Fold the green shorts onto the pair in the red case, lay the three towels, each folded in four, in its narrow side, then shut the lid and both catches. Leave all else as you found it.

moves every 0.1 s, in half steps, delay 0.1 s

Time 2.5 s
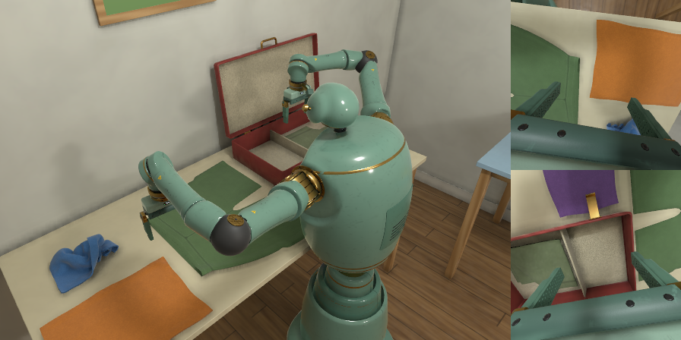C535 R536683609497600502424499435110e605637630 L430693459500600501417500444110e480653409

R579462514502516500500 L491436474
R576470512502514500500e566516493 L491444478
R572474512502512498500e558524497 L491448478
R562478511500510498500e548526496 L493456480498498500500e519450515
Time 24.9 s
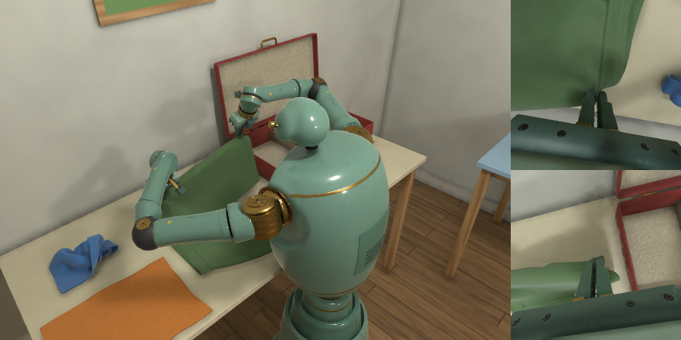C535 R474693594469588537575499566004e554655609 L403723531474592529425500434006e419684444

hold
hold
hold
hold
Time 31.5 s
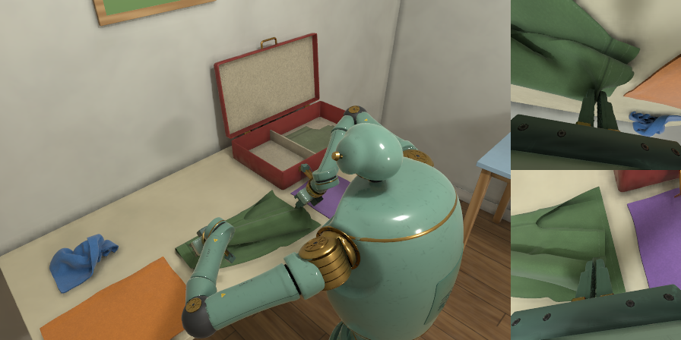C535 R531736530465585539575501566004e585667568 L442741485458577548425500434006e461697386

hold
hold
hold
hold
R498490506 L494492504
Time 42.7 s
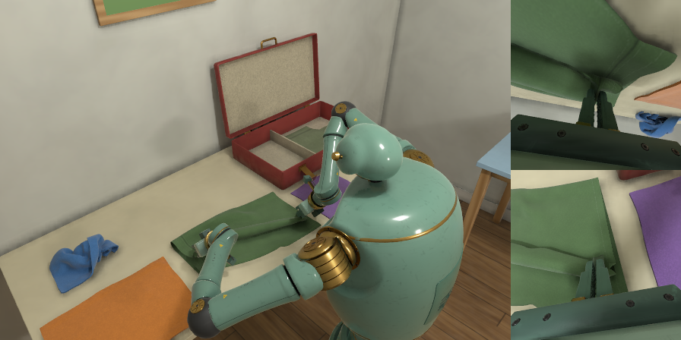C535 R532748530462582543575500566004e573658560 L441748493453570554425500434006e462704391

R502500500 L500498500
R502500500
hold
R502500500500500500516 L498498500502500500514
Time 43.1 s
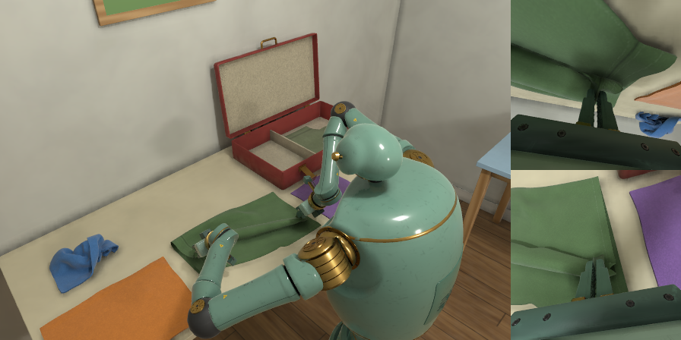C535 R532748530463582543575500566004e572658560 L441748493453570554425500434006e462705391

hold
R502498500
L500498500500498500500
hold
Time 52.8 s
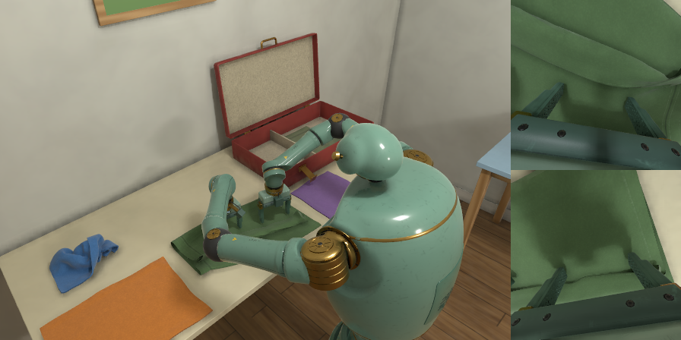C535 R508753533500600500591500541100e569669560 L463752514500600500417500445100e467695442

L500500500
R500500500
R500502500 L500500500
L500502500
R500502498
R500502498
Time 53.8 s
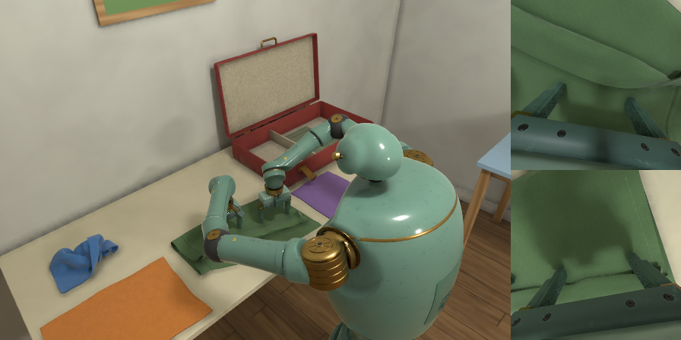C535 R508754533500600500591500541100e569670560 L463753514500600500416500445100e467696442

R500502500 L502502500
hold
R502502498
L500502500
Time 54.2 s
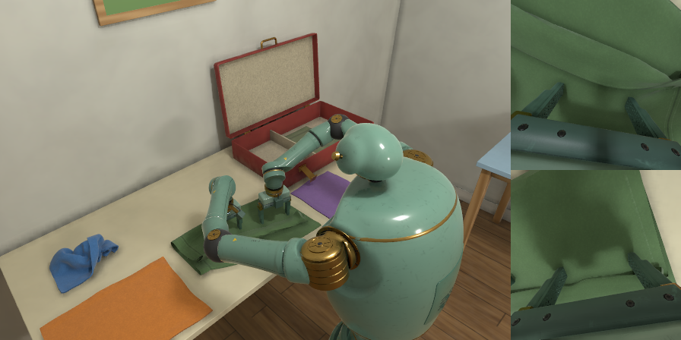C535 R508755533500600500591500541100e569670560 L463754514500600500417500445100e468696442

R500502500
R500502500
L500500498
hold
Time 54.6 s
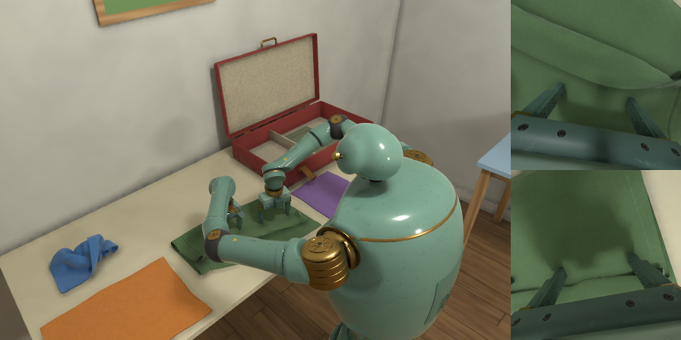C535 R508755533500600500591500541100e569671560 L463754514500600500417500445100e468696442

hold
L502500500
hold
R502500496 L502500496
R504500490 L504498490
R507500484 L507498484
R509498480 L509498480
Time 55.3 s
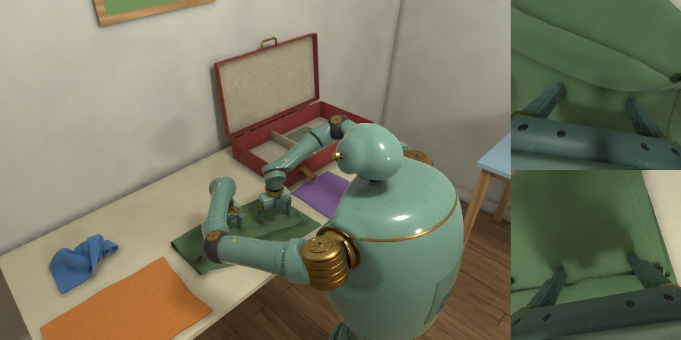C535 R509756532500600500591500541100e569671560 L464755513500600500417500445100e467696441

R509498478 L509500478
R511498479 L511500479
R511500477 L511500477
R511500475 L513498475
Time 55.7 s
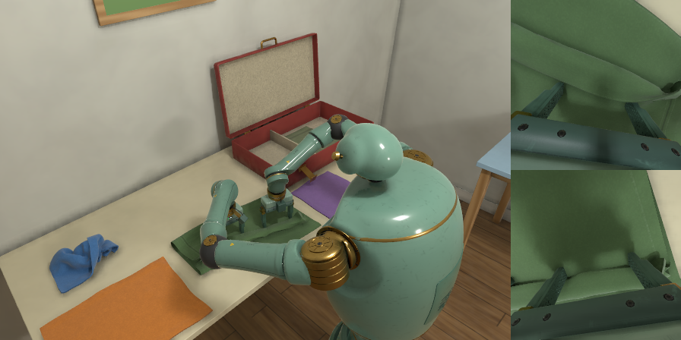C535 R511755528500600501591500541100e569670559 L466754509499600501417500445100e465696436

R511498473498502500500 L513498473
R513498473 L513498473
R515500471 L513500471498500498500
R514498469 L514498469
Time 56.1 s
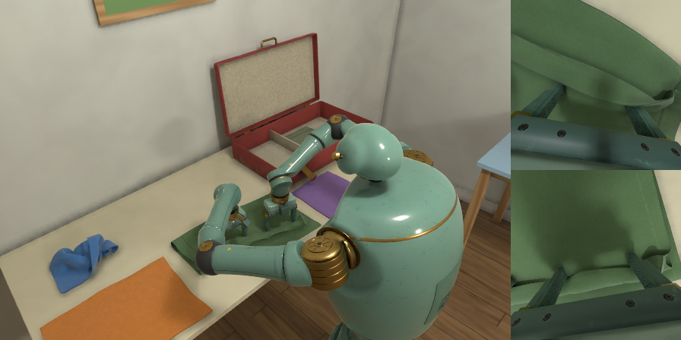C535 R513755522500600500592500540100e568670559 L468754503499600501417500445100e463696431

R514498467 L516498467
R516498467 L516498467
R516500467 L516498467
R516498465 L516498465
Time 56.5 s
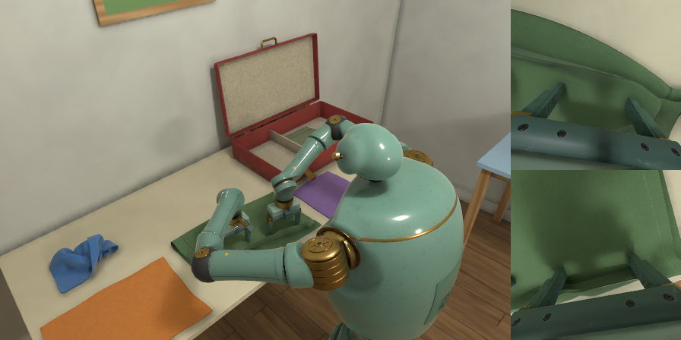C535 R517755515500600500592500540100e567670558 L472754496500600500417500445100e461696425

R518498463 L516498465
R516496465 L516496465
R516492467 L518492465
R516486467 L518486467
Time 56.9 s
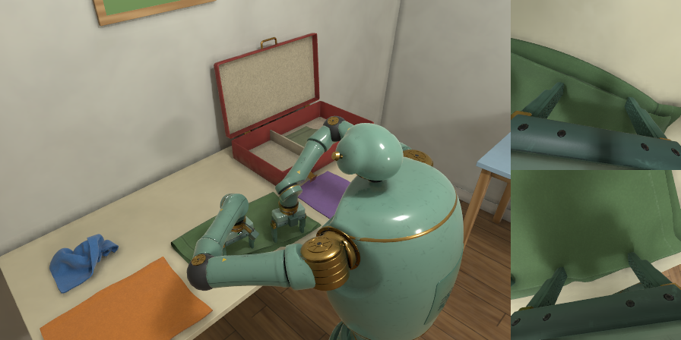C535 R520755507500600500592500540100e565671557 L475754488500600500416500445100e459695418

R511480475 L513480473
R507472484 L507476478
R504468492 L501472484
R502468498 L497470490
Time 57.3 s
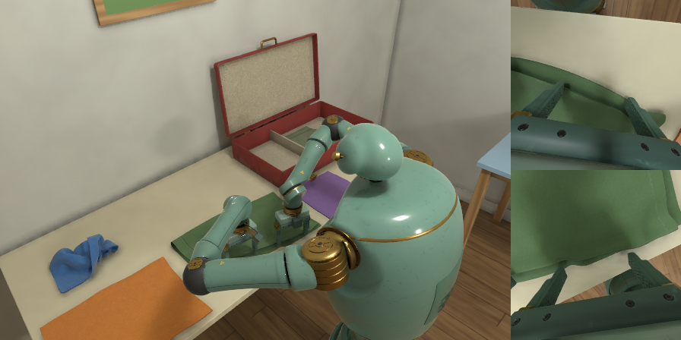C535 R523750502500600500591500540100e564668555 L478750482500600500417500445100e458693413

R500470500500500500500 L496470494
R500468502 L494470496
R500468504 L494470494
R500470506 L494468494
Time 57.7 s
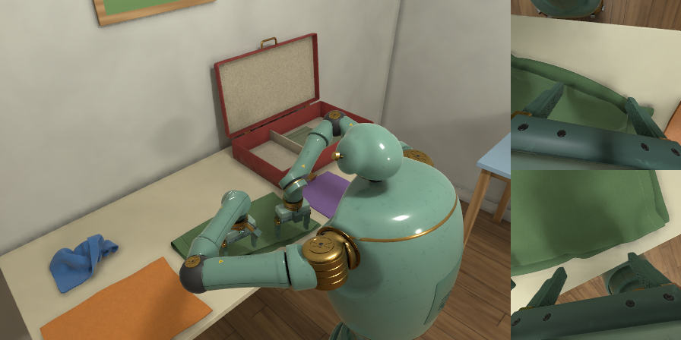C535 R523744502500600500591500540100e565664556 L477743480500600500416500445100e457688411

R500470506 L494468496
R500470508 L496470498
R500472510 L496470498
R500474510 L496470498
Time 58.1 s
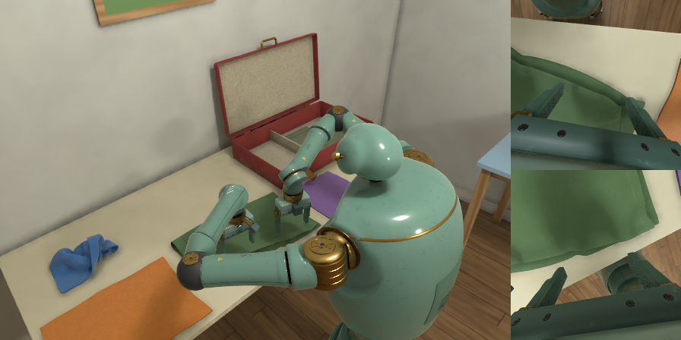C535 R523737503500600500591500541100e567660557 L476736479500600500416500445100e456684410

R500474510 L496474500
R499474512 L496474500
R501476512 L496474500
R499480512 L498478500
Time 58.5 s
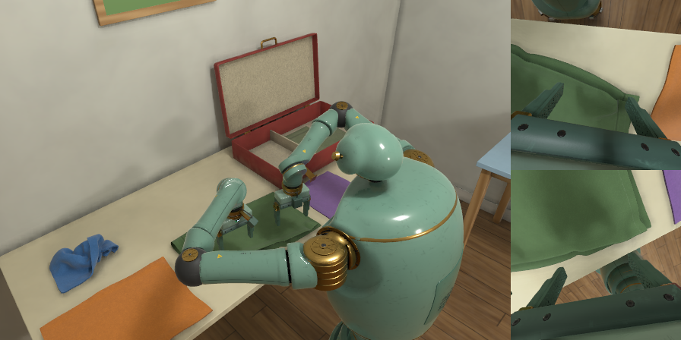C535 R523731506500600500591500541100e570656558 L475730479500600500416500445100e455680410

R500486510 L498484500
hold
hold
hold
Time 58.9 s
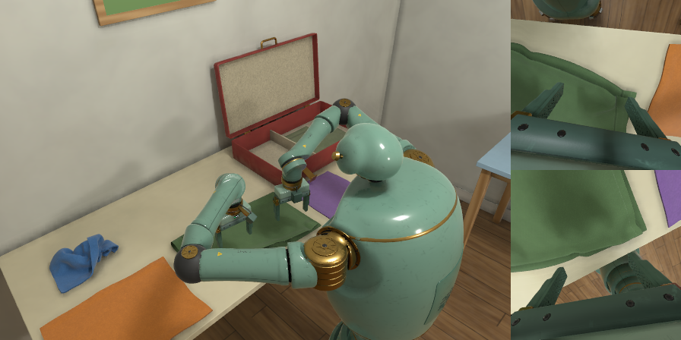C535 R522728508500600500591500540100e571654558 L474727479500600500416500445100e455677410

B501501500
B505504500
B510509500
R498500500 L498500500 B515513500
B518514500
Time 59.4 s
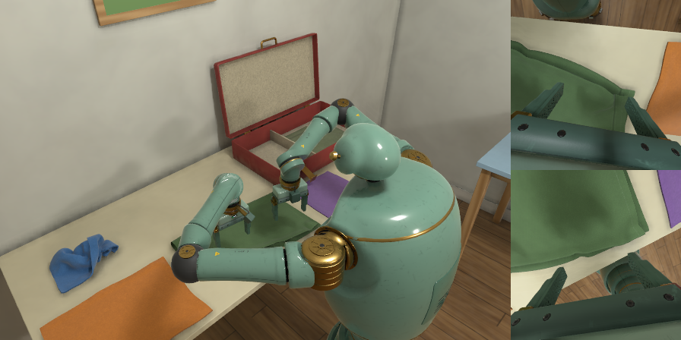C535 R520728508500600500591500541100e568654558 L472727479500600500416500445100e452677410

B518515500
B517514500
B514512500
B510509500
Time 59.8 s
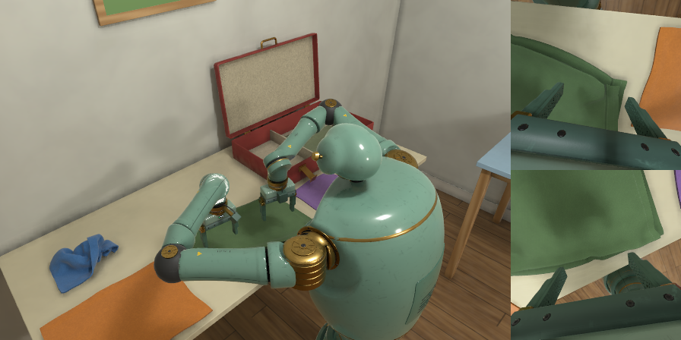C535 R509728508500600500591500540100e558654559 L461727479500600500416500445100e442677410

hold
hold
hold
hold
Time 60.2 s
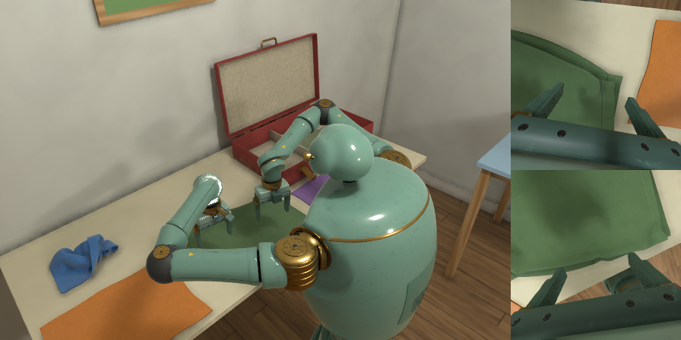C535 R506728508500600500591500540100e555654559 L458727479500600500416500445100e439677410

hold
hold
hold
R481500515500496500496 L508500494500498500496
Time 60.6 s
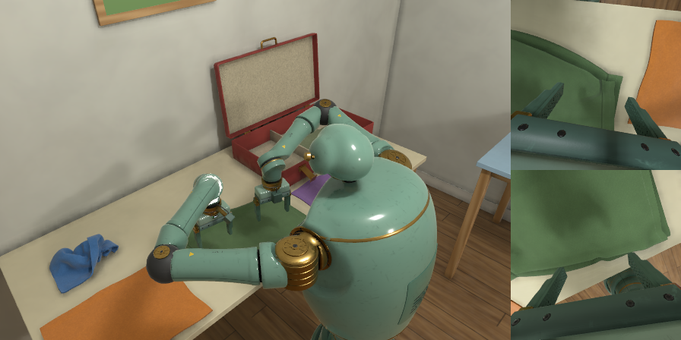C535 R506728508500600500591500541100e555654559 L458727479500600500416500445100e439677410

R458500532500492500492 L515500489500496500490
R446500541500492500500 L521500487500496500500
R444500543500490500494 L525500487500494500494
R440500545500488500500 L529500489500494500500
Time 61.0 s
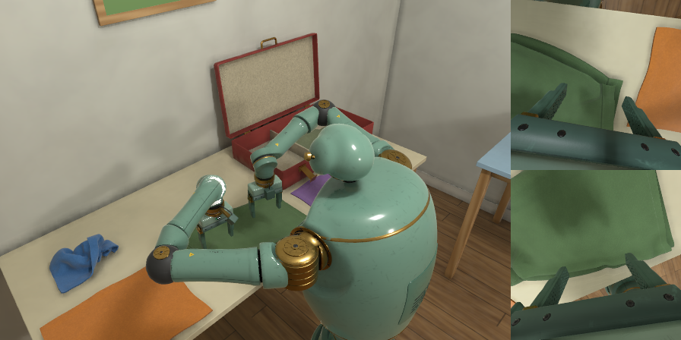C535 R498728514500600500590500545092e553655558 L461727478500600499418500443090e439677409

R437502549502488502493 L530500491500494500493
R436502549502488502500 L534502494500494500500
R436502547500486502493 L536504498500494500492
R440504543500484502500 L536506504500492500500
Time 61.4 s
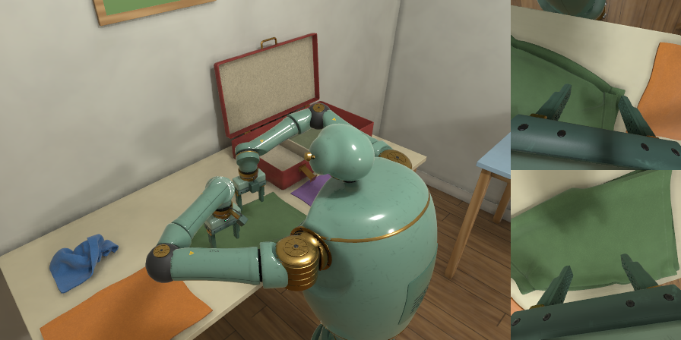C535 R484729524501600500585500553079e548657554 L468727476500600500421499439077e439676410

R446506539502484502493 L536506510502492500496
R452506532502484502500 L535508518502494500500
R461506522502484500500 L535510528500496498500
R471512515 L542514542
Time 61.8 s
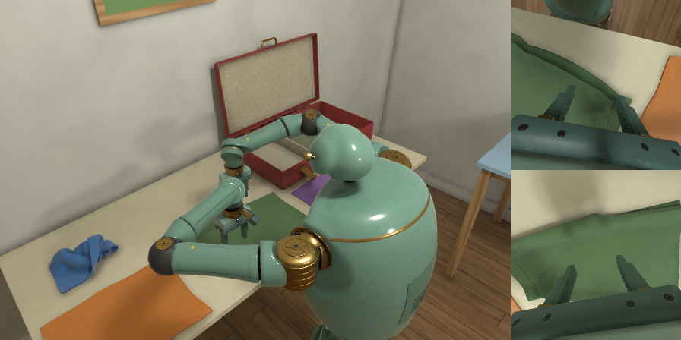C535 R472730533500600500578500563065e541660549 L476729478499600500424500435065e439675416

R476516509500498502500 L551520553e518516575
R480522507 L559526559e524524579
R482530505 L557530557e530524578
R486532503 L548532548e527524561
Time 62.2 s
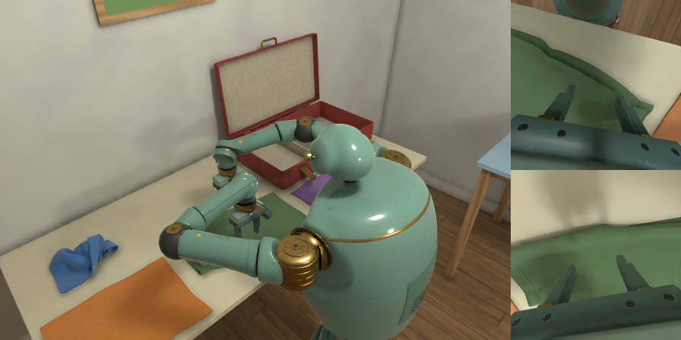C535 R466734535500600499575500566065e537664545 L486734489500600499425500434065e443678431

R492534502 L538534538502500500500e524528545
R496532500 L523532523
R500532498 L513532513
R500532498 L508532506
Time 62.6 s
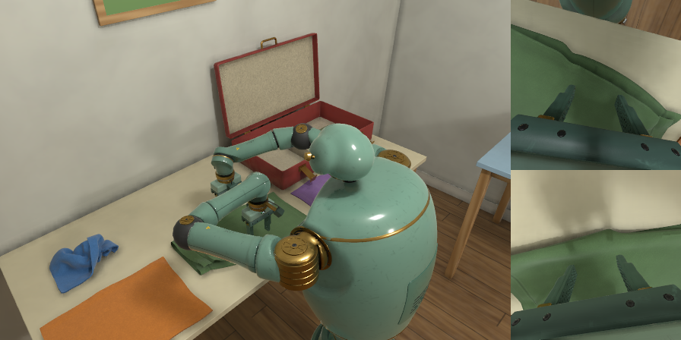C535 R464741536500600500575500566065e535670542 L494741498500600499425499434065e448684442

R500532500 L506530504
R500530500 L504530504
R500530500 L504528502
R500526500 L502524500
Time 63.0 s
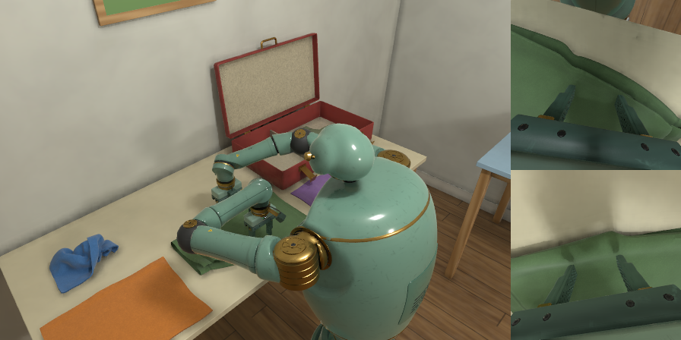C535 R464748536500600499575500566065e534674542 L495748499500600500425500434065e450689444

R502522500 L502522500
R502512500 L502512500
L500504500
R500500498
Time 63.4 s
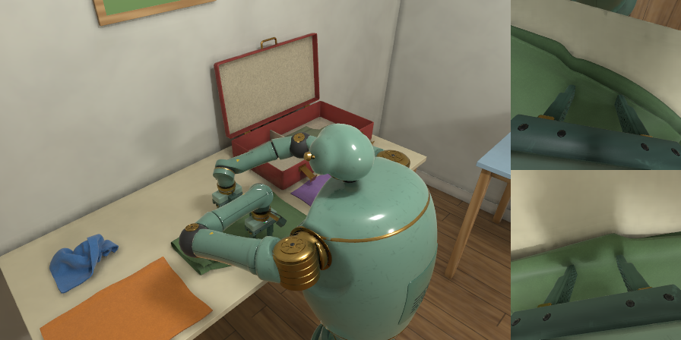C535 R464753536500600500576500566065e534677541 L496753499500600500425500434065e451692444

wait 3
R500498500
hold
hold
R500500500 L500500500
R500506500 L496504506
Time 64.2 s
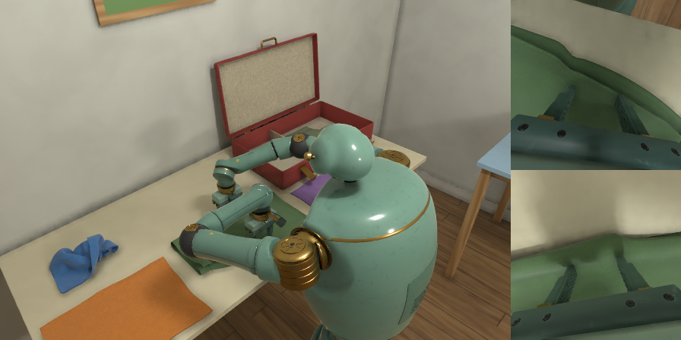C535 R464753536500600500575500566065e534677541 L496753499500600500425500434065e451692443

R500510500 L492510510
R500510500 L496508506
R500506500 L498506502
R500506498 L500506500
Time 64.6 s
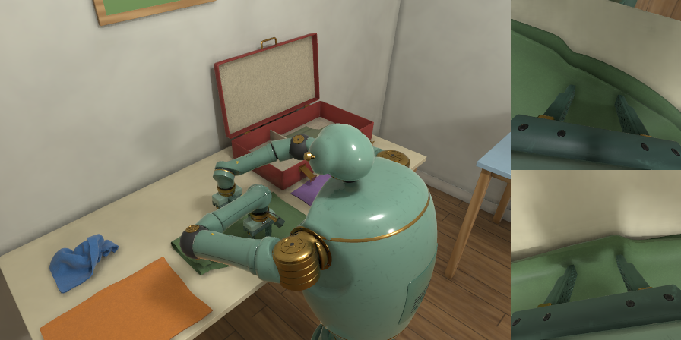C535 R464755536500600500575500566065e533679541 L494755501500600500425500434065e451693444

R500506498 L500506500
R500506500 L502504500
R502506500 L502504500
R502506500 L500506498
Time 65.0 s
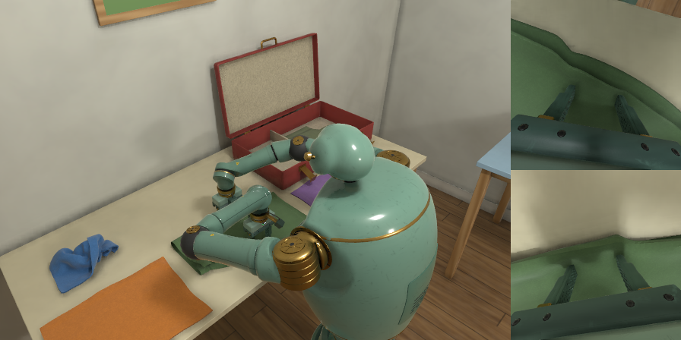C535 R464756536500600500575500566065e533680540 L495756501500600500425500434065e451694444

L500506498
R500506500
hold
L500506500
R502508500500498500490 L500506500500500500490
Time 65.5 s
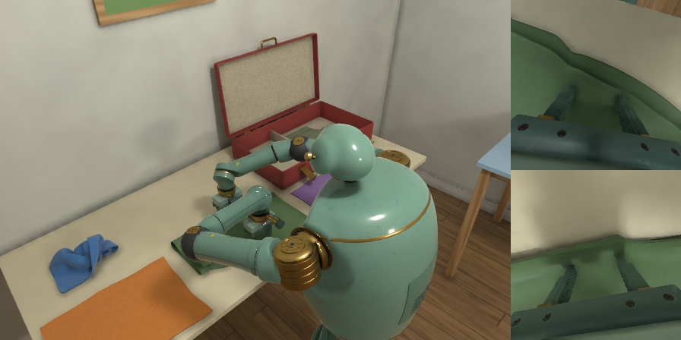C535 R464757536500600500575501566065e533680540 L494756501500600500425500434065e451694443

R502506500500498500490 L500504498500500500490
R502506500500500498503
L500506500
R500506500500500500490 L500506500498500500494
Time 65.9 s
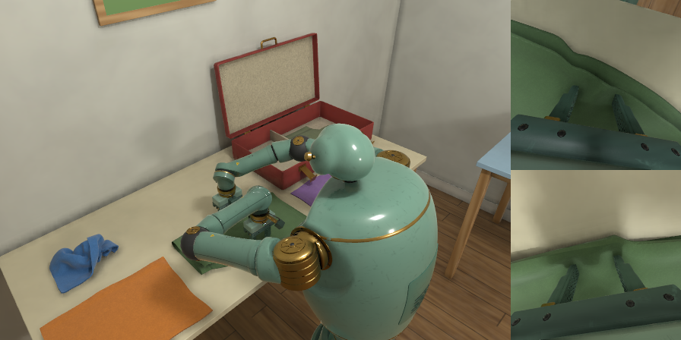C535 R464757536500600500575500566058e533680540 L495756501500600501425501434056e451694443

R500508500500500500490
hold
R502506500500500498503 L498504498
R502506500500500500495 L498504498500500500492
